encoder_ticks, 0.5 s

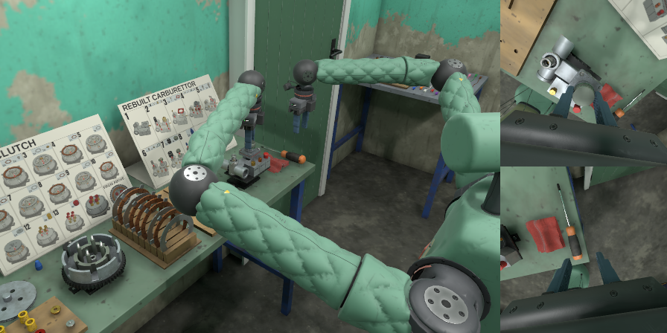R joints 127 58 -118 106 109 -89 -136, 732 -369 972, 0 0 -100, -2 -100 0, 46. L joints 101 10 -84 81 -82 99 -84, 802 -154 972, 0 0 -100, 42 -91 0, 37. Torso joints 450. Base. Camera 49 835 1626, 52 -68 -52, -79 -61 2
3497,2703,710,3251,3289,1031,503,46,3194,2167,1089,2966,1120,3172,1096,37,450,0,0,2048

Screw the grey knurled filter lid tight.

3497,2703,710,3251,3288,1031,503,46,3174,2165,1116,2966,1100,3189,367,27,451,0,0,2048
